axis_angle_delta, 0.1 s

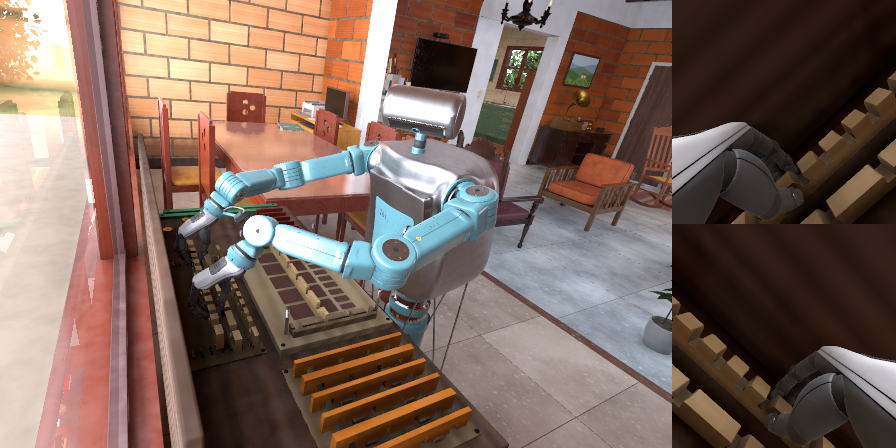R 720 -124 42, 0 0 -100, 100 0 0, 11, tips 15 33 124, 23 59 125, 6 59 125. L 720 120 42, 0 0 -100, -100 1 0, 11, tips 15 -33 124, 25 -59 125, 6 -60 125. Base. Camera 849 825 586, -47 -79 -40, -88 46 13

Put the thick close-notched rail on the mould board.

right position: -1.7 0.0 3.6; rotation: 0.07 0.44 0.90 0.3; gripper: 0.0; thumb: 0.1 1.4 -0.5; index: -0.1 -0.7 -0.2; middle: 0.0 -0.5 -0.2
left position: -1.7 0.0 3.7; rotation: 0.27 0.96 0.12 0.1; gripper: 0.0; thumb: 0.1 -1.4 -0.4; index: -0.2 0.8 -0.3; middle: 0.0 0.5 -0.2
base: 0.0 0.0 0.0
